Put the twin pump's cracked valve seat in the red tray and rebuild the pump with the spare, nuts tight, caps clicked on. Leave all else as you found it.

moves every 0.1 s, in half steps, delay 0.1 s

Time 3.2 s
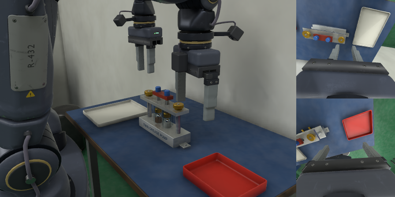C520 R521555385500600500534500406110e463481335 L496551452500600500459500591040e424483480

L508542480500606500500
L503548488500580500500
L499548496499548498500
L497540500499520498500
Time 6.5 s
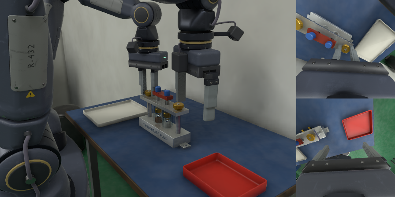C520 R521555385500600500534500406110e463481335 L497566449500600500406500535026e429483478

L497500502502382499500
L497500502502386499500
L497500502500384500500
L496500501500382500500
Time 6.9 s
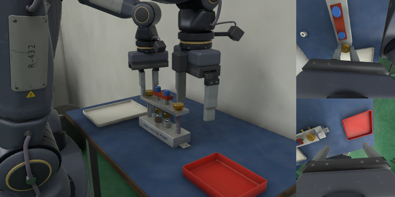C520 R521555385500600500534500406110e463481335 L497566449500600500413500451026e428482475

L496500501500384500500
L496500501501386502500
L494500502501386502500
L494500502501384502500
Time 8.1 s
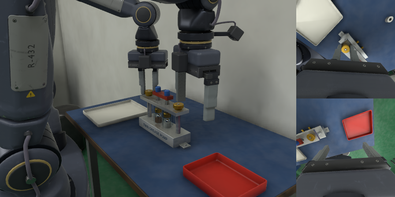C520 R521555385500600500534500406110e463481335 L497566449500600500600500497026e426479465

L496500498500386500500
L496500498500386500500
L496500498500384500500
L498500497500390500500
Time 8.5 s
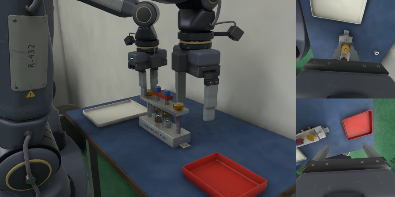C520 R521555385500600500534500406110e463481335 L497566449500600500569500573026e425478461

L499500498500412500500
L499500498500442500500
L499500498500454500500e500496456
L497502500498456501500e499496417
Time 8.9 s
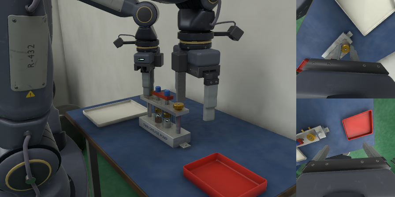C520 R521555385500600500534500406110e463481335 L497566449500600500523500597026e425477455

L497502500500458500500e501502398
L499500498500470500500e503506422
hold
hold
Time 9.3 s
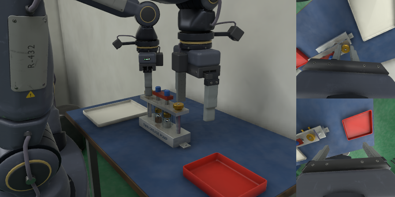C520 R521555385500600500534500406110e463481335 L497566449500600500501500600026e425478441

L499500498500500500510
hold
hold
hold
L498498501500502500500
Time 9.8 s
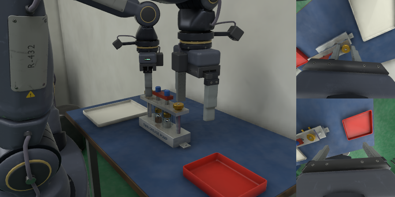C520 R521555385500600500534500406110e463481335 L497566449500600500501500600036e425478441

L497498502500536500500e501500494
L497500502500584500500
L498500501500612500500
L500498503500620500500
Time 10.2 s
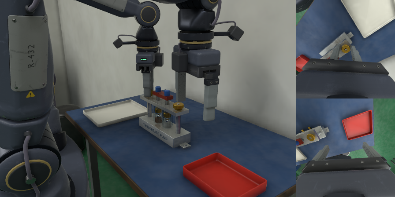C520 R521555385500600500534500406110e463481335 L497566449499600500541500591036e425477444

L498498501499620498500
L497498500499622498500
L497500500500620500500
L497500500500618500500
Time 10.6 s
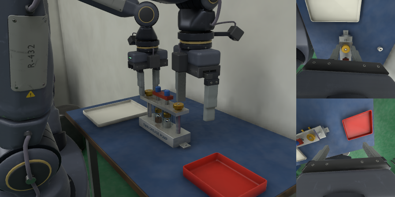C520 R521555385500600500534500406110e463481335 L497566449500600500597500525036e425477453

L498498501500618500500
L498498501500620500500
L500498500500620500500
L497498500500618500500
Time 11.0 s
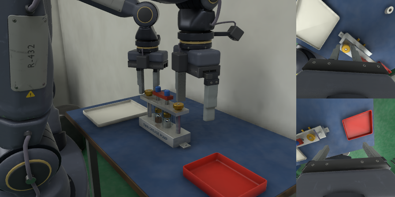C520 R521555385500600500534500406110e463481335 L497566449500600500580500440036e425478459

L497500500500620500500
L497500500498620501500
L498500501498620501500
L498498501500620500500
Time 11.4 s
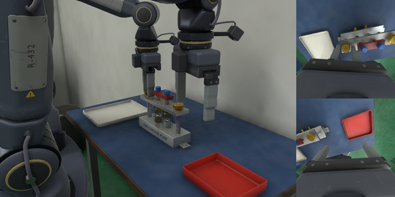C520 R521555385500600500534500406110e463481335 L497566449500600500504500400036e426479464

L497498500500620500500
L497498500500618500500
L500500500499618498500
L500500500499620498500
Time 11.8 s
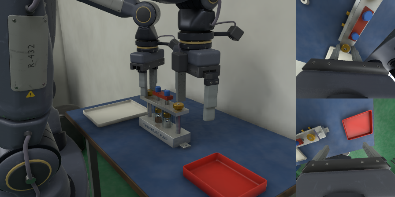C520 R521555385500600500534500406110e463481335 L497566449500600500424500435036e426480468

L497500500500620500500e503502508
L497498500500620500500
L497498500500622500500
L498500501500622500500
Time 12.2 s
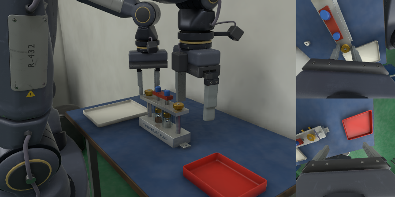C520 R521555385500600500534500406110e463481335 L497566449500600500402500518036e427480471

L497500500500620500500
L499498498500620500500
L497498500499618498500
L498500501499620498500
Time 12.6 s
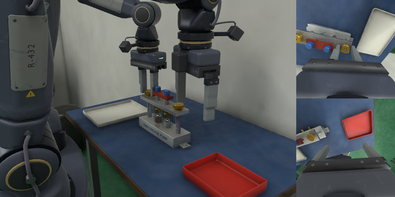C520 R521555385500600500534500406110e463481335 L497566449500600500453500588036e428482474

L498500501500584500500
L499498498500536500500
L499498498
hold
